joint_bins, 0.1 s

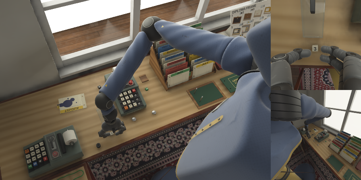R joints 74 11 -115 98 -64 -19 -64, 578 73 22, 0 0 -100, -52 -86 0, 26, tips 0 -25 158, 15 23 160, -15 23 160. Torso joints 907. Base. Camera 177 454 1357, 30 -45 -84, -80 -60 3

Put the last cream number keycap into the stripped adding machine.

128 128 128 128 128 128 127 32 128 128 128 128 127 128 128 128 128 128 128 128 128
